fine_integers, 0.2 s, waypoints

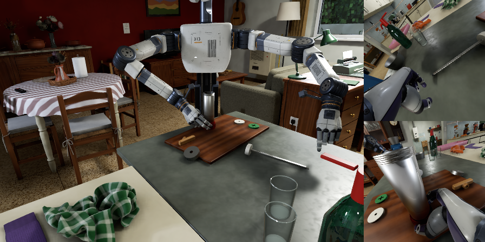R 420 17 36, -14 73 -67, 98 19 0, 57, tips 14 11 124, 24 83 125, 7 82 126, -10 43 56, -22 41 51. L 701 441 69, 0 0 -100, -92 38 0, 17, tips 15 -24 124, 15 -69 125, 6 -43 75, -10 -40 66, -21 -39 60. Base. Camera 1573 39 519, -92 -12 -37, -12 99 -4
41993,1736,3552,-15279,-18603,-6873,5673,1444,1072,12442,2415,8256,12543,686,8236,12568,-973,4271,5581,-2181,4144,5075,70113,44081,6929,-17476,26075,42,1706,1509,-2417,12398,1508,-6926,12545,618,-4319,7462,-987,-4027,6642,-2141,-3921,5992,0,0,0

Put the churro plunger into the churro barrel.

40979,4078,3460,-14918,-18833,-6702,4190,1754,5471,11243,2179,5910,12141,632,6053,12010,-986,4249,5590,-2130,4102,5164,70131,44033,6945,-17474,26071,55,1721,1520,-2396,12400,1552,-6933,12510,611,-4317,7480,-989,-4028,6647,-2120,-3922,6002,812,-893,-281
